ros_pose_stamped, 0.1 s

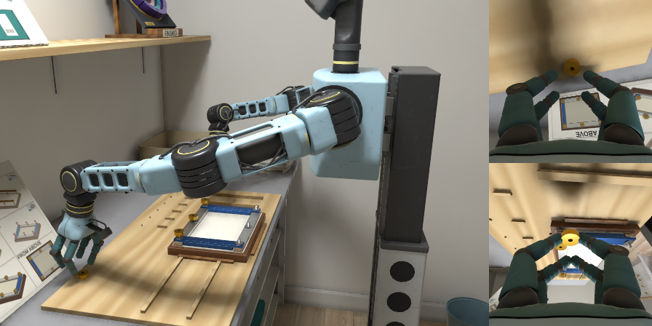R 431 -164 930, -1 40 -92, -100 -5 -1, 20, tips 18 -18 131, 19 18 131, -19 7 127, -19 -6 127. L 646 277 871, 20 -6 -98, 27 96 0, 35, tips 18 26 131, 19 -26 131, -19 -25 131, -19 25 131. Base. Camera 56 1143 1403, 20 -94 -29, -98 -21 0
right_pose: {position: {x: 0.4308, y: -0.1644, z: 0.9296}, orientation: {x: -0.711, y: 0.673, z: 0.145, w: 0.143}}
right_gripper: {position: 0.0197}
right_thumb: {thumb_x: 0.0185, thumb_y: -0.0178, thumb_z: 0.1306}
right_index: {index_x: 0.0186, index_y: 0.0181, index_z: 0.1309}
right_middle: {middle_x: -0.0186, middle_y: 0.0072, middle_z: 0.1271}
right_ring: {ring_x: -0.0186, ring_y: -0.0059, ring_z: 0.1267}
left_pose: {position: {x: 0.6456, y: 0.2773, z: 0.8711}, orientation: {x: 0.134, y: 0.985, z: -0.015, w: 0.104}}
left_gripper: {position: 0.0351}
left_thumb: {thumb_x: 0.0183, thumb_y: 0.0257, thumb_z: 0.1309}
left_index: {index_x: 0.0186, index_y: -0.0256, index_z: 0.1311}
left_middle: {middle_x: -0.0186, middle_y: -0.0254, middle_z: 0.1309}
left_ring: {ring_x: -0.0186, ring_y: 0.0252, ring_z: 0.1310}
base: {forward: 0.0000, left: 0.0000, turn_left: 0.000}

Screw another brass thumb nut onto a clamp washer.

right_pose: {position: {x: 0.3609, y: -0.1342, z: 0.9289}, orientation: {x: -0.778, y: 0.592, z: 0.166, w: 0.124}}
right_gripper: {position: 0.0049}
right_thumb: {thumb_x: 0.0185, thumb_y: -0.0084, thumb_z: 0.1274}
right_index: {index_x: 0.0186, index_y: 0.0019, index_z: 0.1248}
right_middle: {middle_x: -0.0186, middle_y: 0.0039, middle_z: 0.1256}
right_ring: {ring_x: -0.0186, ring_y: -0.0029, ring_z: 0.1251}
left_pose: {position: {x: 0.6457, y: 0.2772, z: 0.8710}, orientation: {x: 0.134, y: 0.985, z: -0.015, w: 0.105}}
left_gripper: {position: 0.0352}
left_thumb: {thumb_x: 0.0183, thumb_y: 0.0258, thumb_z: 0.1309}
left_index: {index_x: 0.0186, index_y: -0.0258, index_z: 0.1311}
left_middle: {middle_x: -0.0186, middle_y: -0.0259, middle_z: 0.1309}
left_ring: {ring_x: -0.0186, ring_y: 0.0253, ring_z: 0.1310}
base: {forward: 0.0000, left: -0.0001, turn_left: 0.000}
